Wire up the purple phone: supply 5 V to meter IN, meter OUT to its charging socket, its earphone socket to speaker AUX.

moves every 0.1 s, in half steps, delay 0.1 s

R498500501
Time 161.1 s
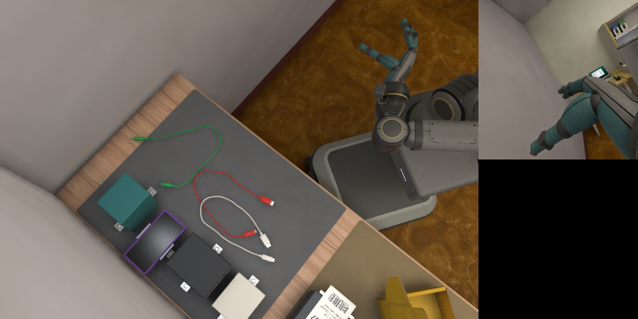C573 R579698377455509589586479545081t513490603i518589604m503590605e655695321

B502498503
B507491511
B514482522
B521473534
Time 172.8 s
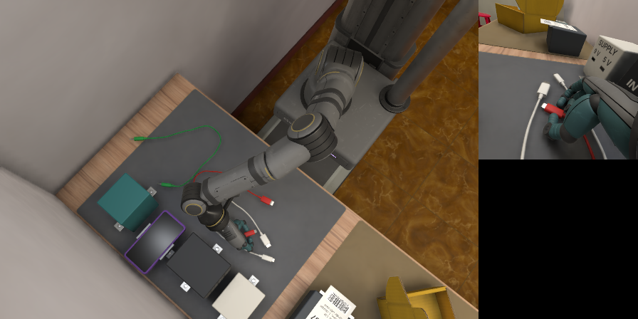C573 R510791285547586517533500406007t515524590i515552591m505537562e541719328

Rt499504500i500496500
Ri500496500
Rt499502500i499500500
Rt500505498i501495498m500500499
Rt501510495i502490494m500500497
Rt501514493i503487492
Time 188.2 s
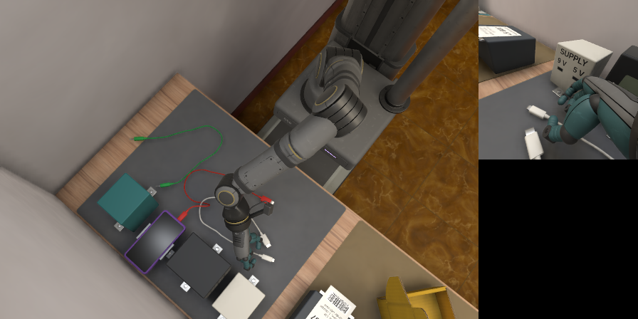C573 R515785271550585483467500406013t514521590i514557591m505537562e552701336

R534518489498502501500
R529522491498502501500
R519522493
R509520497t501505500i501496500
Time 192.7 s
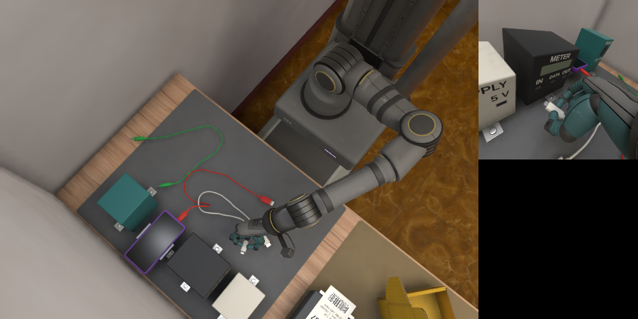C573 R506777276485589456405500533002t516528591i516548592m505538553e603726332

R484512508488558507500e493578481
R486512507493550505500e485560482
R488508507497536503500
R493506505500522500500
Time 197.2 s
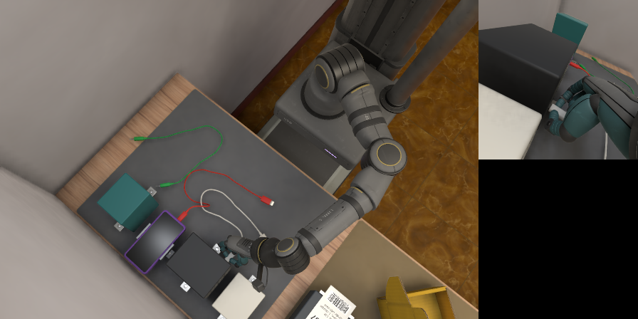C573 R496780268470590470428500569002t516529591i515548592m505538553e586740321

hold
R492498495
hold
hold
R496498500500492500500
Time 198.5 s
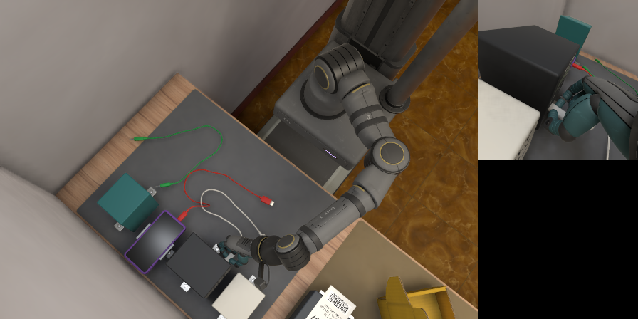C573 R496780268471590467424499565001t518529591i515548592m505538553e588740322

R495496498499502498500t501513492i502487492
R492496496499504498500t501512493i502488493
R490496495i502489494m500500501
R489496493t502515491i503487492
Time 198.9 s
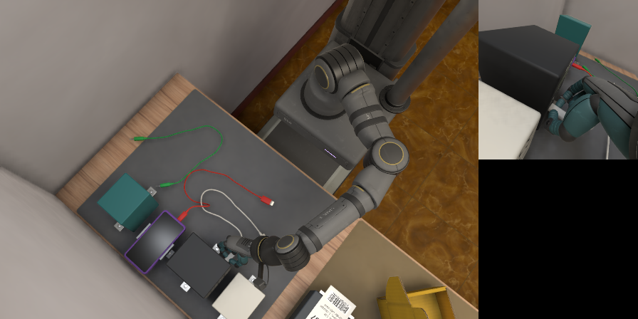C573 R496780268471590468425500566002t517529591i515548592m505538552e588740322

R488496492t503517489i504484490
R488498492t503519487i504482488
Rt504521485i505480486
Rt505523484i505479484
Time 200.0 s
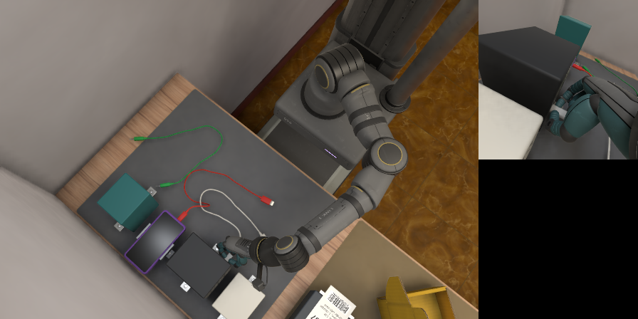C573 R495780268471590467425500566001t515529591i515549593m505538553e587740321

hold
hold
hold
Rt503513492i503487492
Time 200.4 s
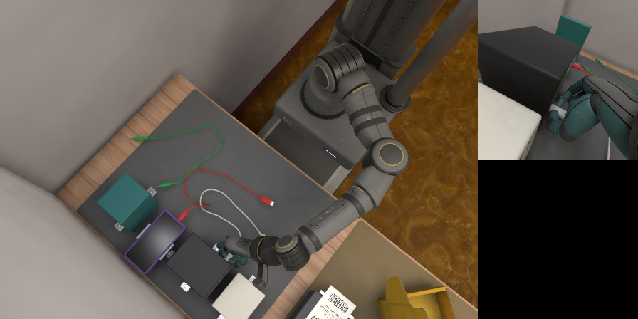C573 R495780268471590467425500566001t516529591i515549592m505538553e588741322

Rt499500500i500499500
Rt500499500i500501500
Rt500498500i500502500
R498500501t500498500i500502500
Rt500497500i500503500
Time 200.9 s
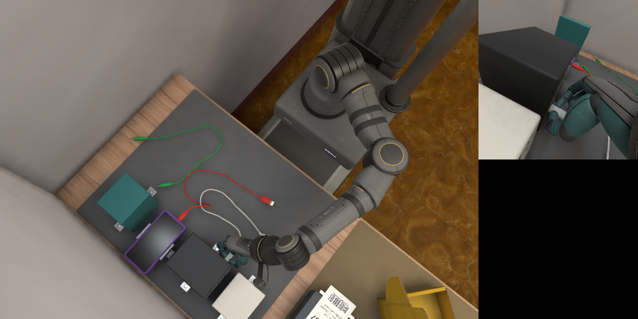C573 R496780268471590467425500566004t516528591i515550593m505538553e588741322

Rt499494500i499507499m500499503
Rt499496500i499506499m500500505
Ri499503499m500500505
Rt499500500m500500505
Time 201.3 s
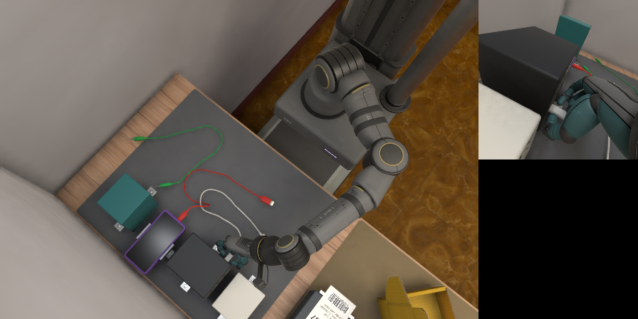C573 R496780268471590467425500566011t516523591i514557592m505537556e588741322

Ri500499500m500499504
Rm500499504
hold
hold
R501492504
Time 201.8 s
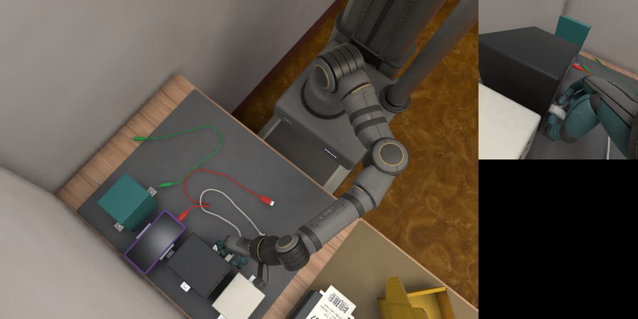C573 R496780268471590467425500566011t515523591i514556592m505536562e588741322

R505482507
R512472515500498500500
R517464523500494500500t499497500i500503500
R523464528500486500500t499496500i500504500
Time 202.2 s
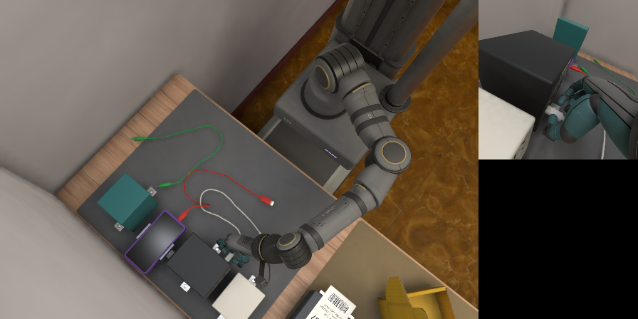C573 R497777269471590467425500566011t515523591i514556592m505536562e589740322

R524464530498476501500
R522470526498464501500
R522476524497458503500
R519484523497452503500
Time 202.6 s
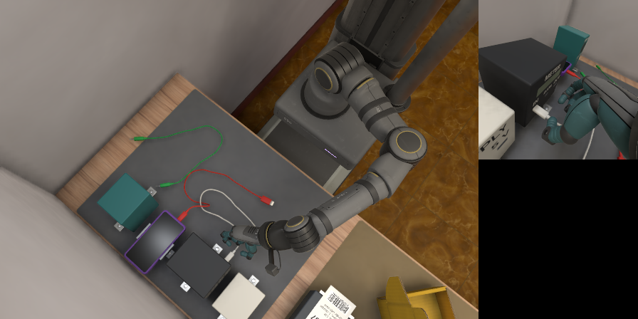C573 R501772273476589462416500555016t514519591i514560592m505536562e596735326

R518490521496452501500
R518496521496450501500
R518500521496452501500e510416543
R518504521496450501500e494404547
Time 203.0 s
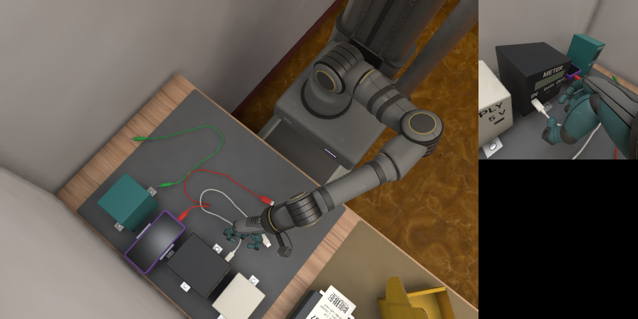C573 R504770276486588455405500530016t514519591i514560592m505536562e602724332

R518506521496450501500e470390552
R516510520496450501500e439368559
R518514519496452500500e401354571
R514518516497456499500e373360577
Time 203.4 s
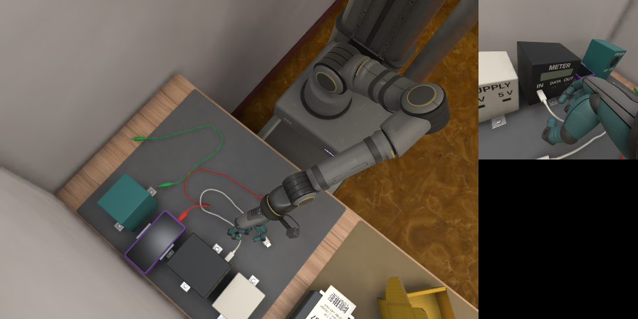C573 R508771279498587451400500503016t514519591i514560592m505536562e600708340

R515520518499462498500
R513518517500464500500
R514522516498462501500
R516526515496456501500
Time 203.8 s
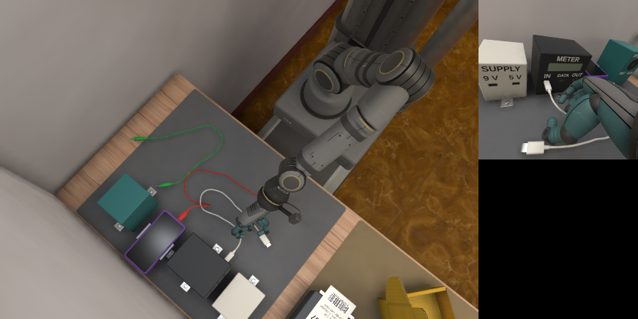C573 R511774281509586451401501485016t514519591i514560592m505536562e584690350

R516532513494452502500
R516540515494452500500
R514542514496456500500
R511542513497462499500
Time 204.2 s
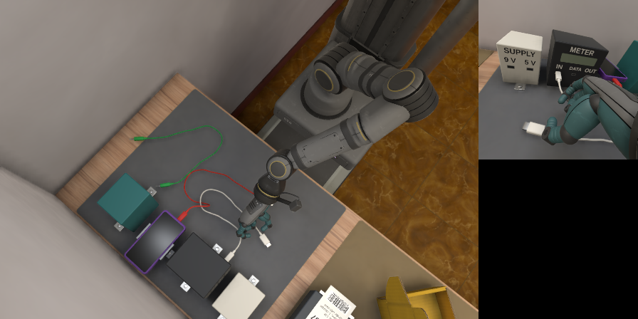C573 R514780284522585453409500458016t514519591i514560592m505536562e588697343

R508530510497474499500
hold
hold
hold
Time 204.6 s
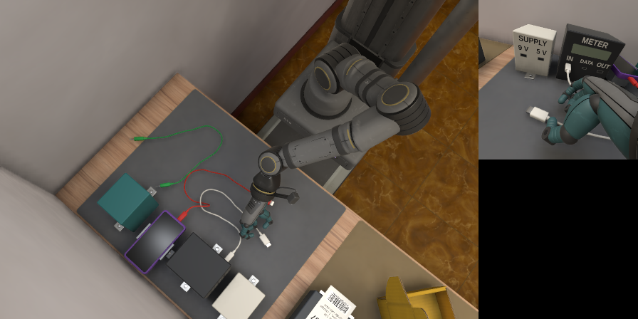C573 R516785286529585455416500446016t514519591i514560592m505536562e585701337

hold
R507506489500496500500
R514512480500494500500
R518518474500492500500
R518522474
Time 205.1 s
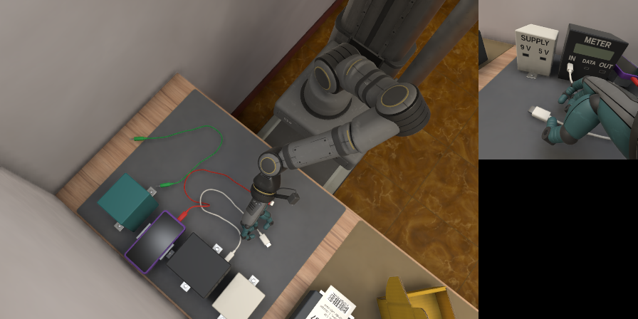C573 R517785285529585455416500445016t514519591i514560592m505536562e585702337

R512524481500496500500
R507522489t500503500i500497500
R502518495t501505500i500495500
R500514500i500495500
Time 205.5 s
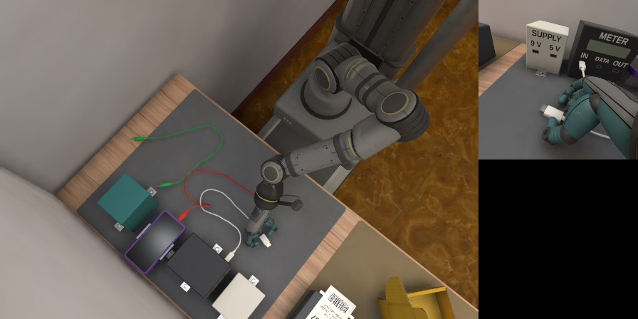C573 R519789281530585457418500442016t514519591i514560592m505536562e586705334

Ri500495500
R498506501i501495500
Rt500502500i501495500
Rt499502500i500495500
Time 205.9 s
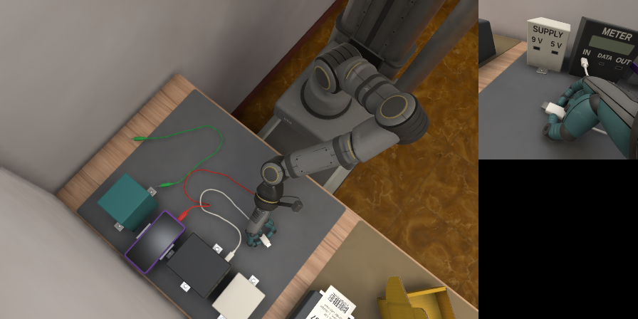C573 R520791281531585457418500442009t515524591i515554592m505536562e586706334

Rt499504500i500497500
Rt499502498i500497498
Rt500508496i502492495m500500498
Rt501513493i503487492m500500497
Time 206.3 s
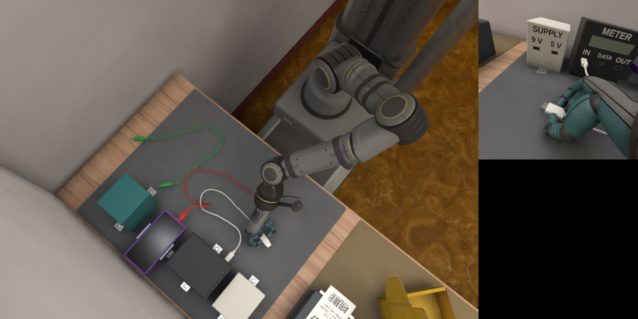C573 R520791281530585456418500442007t515525591i515551592m505536562e586706333

Rt501514494i503487493
Rt501515493i503486493m500500497
Rm500500497
R498498501
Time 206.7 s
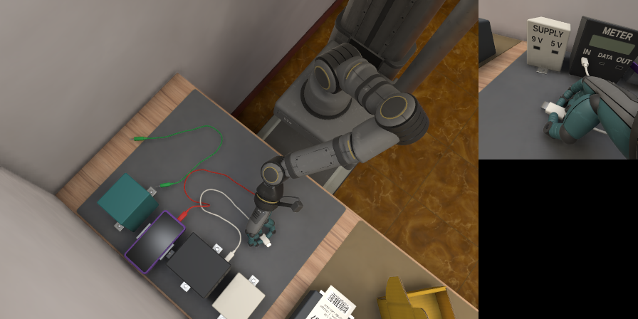C573 R520791281530585457418500442005t515525590i515550591m506536559e586706333

R498490501m500500497
R497476499500504500500
R499458496500512500500t501513494i503488493m500500497
R496446489502522499500t500508496i501492496e517462541
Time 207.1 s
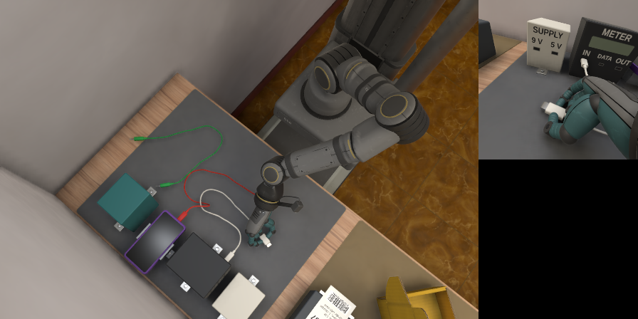C573 R520790281530585457418500443005t515525590i515549592m506537556e586705334

R490440480507532502500t500506497i501494497m500501498
R484448468513536506500
R473460457521534509500e483464530
R468472448526530512500e489496500
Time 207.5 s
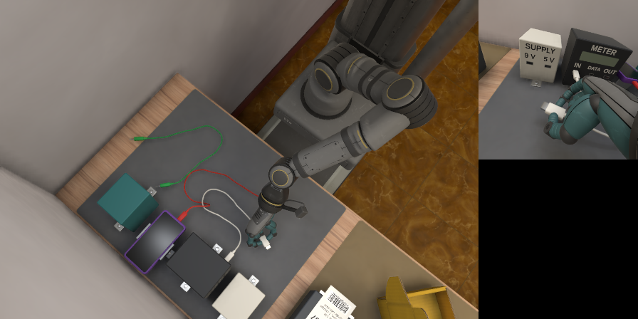C573 R519782278524586456411501455006t515525590i515549592m506537553e588699341

R465478445523530511500e516540468
R469484450521536509500e551584447
R478490463515544507500
R487494475508552504500
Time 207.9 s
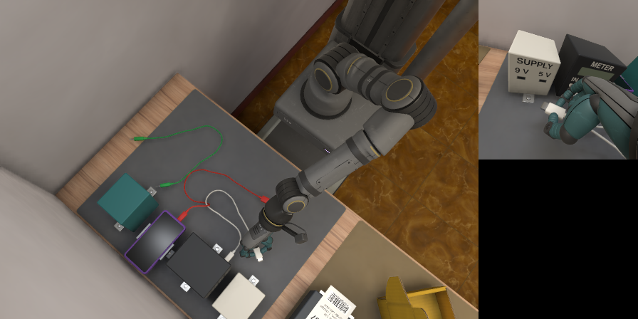C573 R513778270512593464405501470006t515525590i515550592m506538553e589702339

R494496483501554502500t500507497
R498496490496554501500t501509496i502492495
R503496497490554502500t501510496i502491495
R510498505485552501500t501512495i502489494
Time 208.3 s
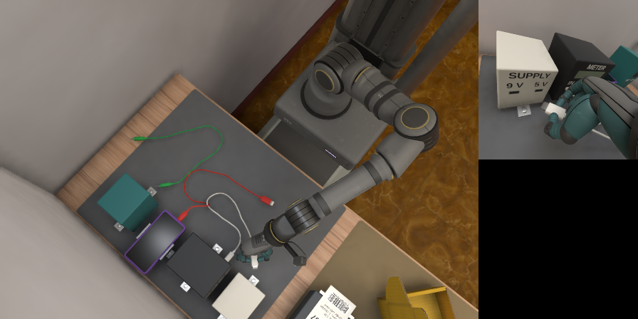C573 R512777266501594465400500498006t515525590i515550592m506538553e599719332

R514498510480550503500t501509496i501491496
R518498513478550504500t501506497i501494497
R516498513479550506500
R515500512481550507500e526572507
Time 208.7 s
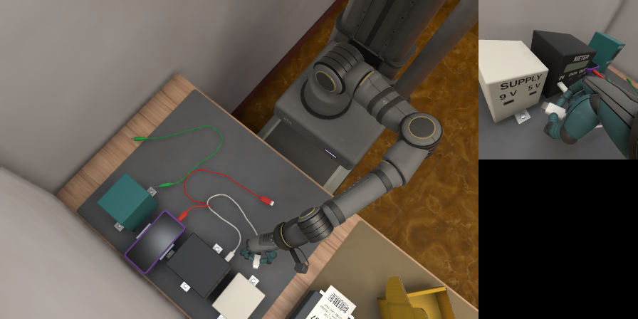C573 R513777267489590458403500525006t515525591i515549592m506538553e605729332

R511504507486550507500
R508508499489550506500
R502512493495546504500
R497514493496538501500
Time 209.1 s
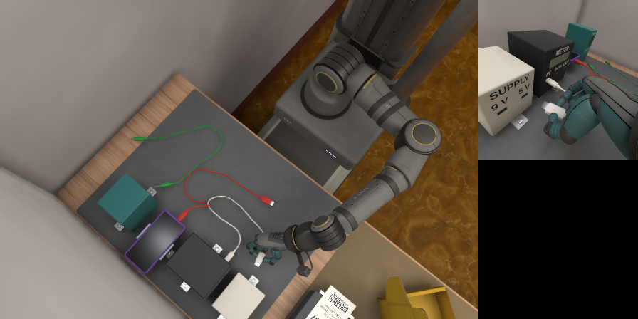C573 R515777268476586455412500547006t515525591i515549592m506538553e607740333

R497510493498524501500
hold
hold
hold
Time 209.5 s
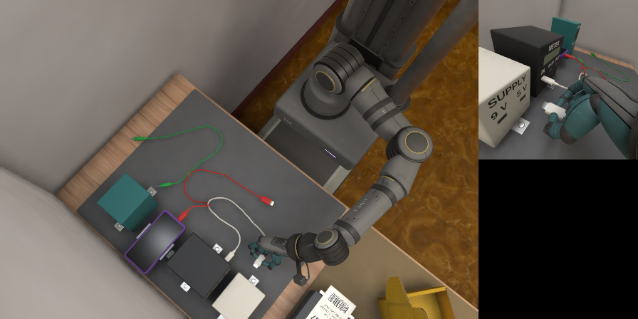C573 R515779267466585459423500564006t515525591i515549592m506538553e604744330

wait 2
R491502493500502496500
R483504483499502492500
R476506475498504488500
R472506472
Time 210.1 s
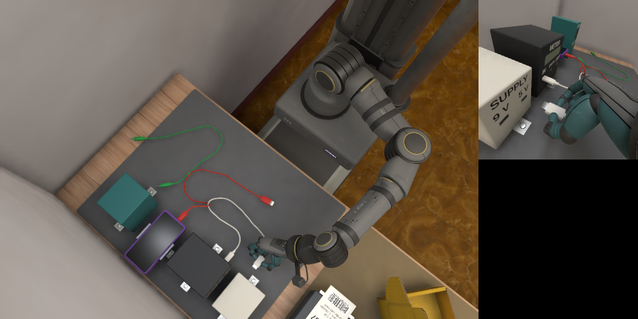C573 R514779266467585460424501565006t515525591i515549592m506538553e602744329

R476504475497502493500
R480502482
R488500490
hold
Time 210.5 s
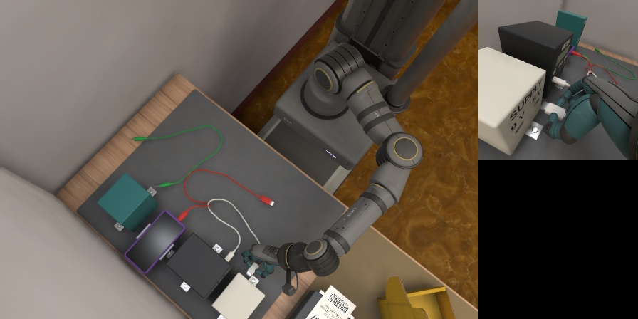C573 R511780262470586459425505566006t515525591i515549592m506538553e596742325

hold
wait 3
R497500499
R497500497
R494500496
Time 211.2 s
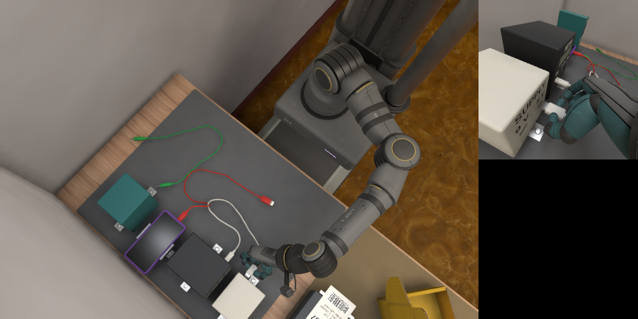C573 R510780261470586459425506566006t515525590i515549592m506538553e595742325

R494498496
R493498494
R493498494
hold
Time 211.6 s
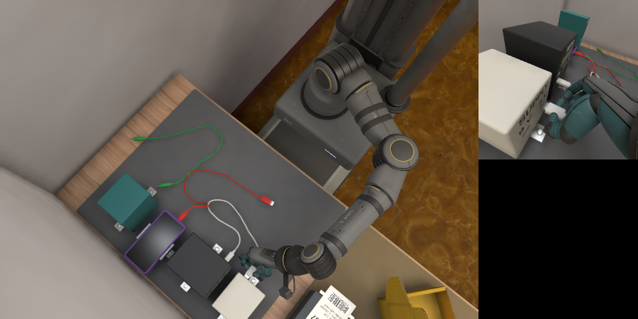C573 R509780260470586459425506566006t515525590i515549592m506538553e594742324

hold
Rt501508497i501492496
Rt501510496i502491495
Rt501511495i502489494
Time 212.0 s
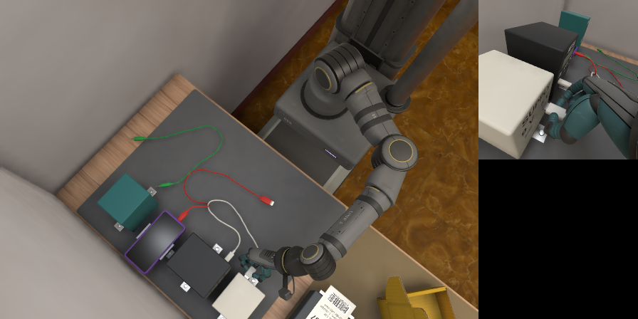C573 R509780260470586459425506566006t515525590i515550592m506538553e594742324

Rt502513494i503488493
R495500498500502500500t503519490i504483489
R494500496502508499500t503519489i504482488
R491500493502510499500t503521488i505481487
